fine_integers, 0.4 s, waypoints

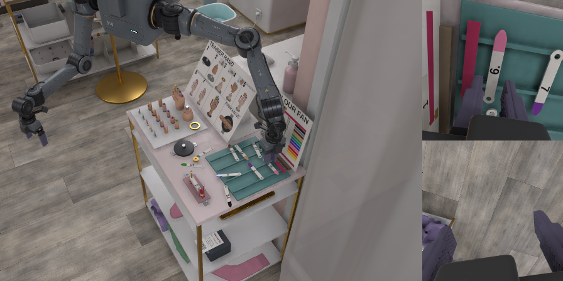R 526 -260 696, 0 0 -100, 0 -100 0, 94. L 196 798 830, 0 0 -100, 86 -51 0, 24. Base. Camera 1297 1164 2097, -60 -36 -71, -51 86 0
52563,-26046,69640,-31404,-1,3,9400,19605,79781,82954,27292,15560,3,2379,0,0,0

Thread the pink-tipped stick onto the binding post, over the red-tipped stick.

52586,-26080,69658,-31405,-1,0,9400,19696,79905,80943,27247,15634,10,2379,0,2,4
